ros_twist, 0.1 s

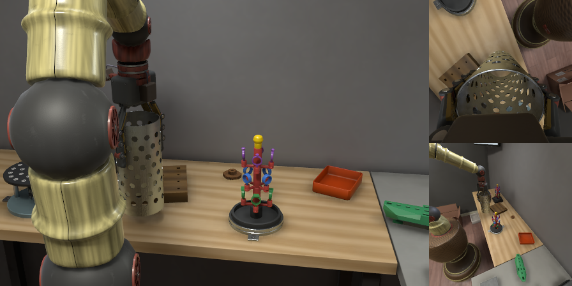R 491 -64 172, 0 0 -100, -77 64 0, 100. Base. Camera -527 -82 606, 91 -14 -38, -15 -99 0

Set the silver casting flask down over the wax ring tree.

twist: {linear: {x: -0.030, y: -0.154, z: 0.168}, angular: {x: 0.00, y: 0.00, z: 0.00}}
gripper: {position: 0.088}
cmd_vel: {linear: {x: 0.000, y: 0.000}, angular: {z: 0.00}}
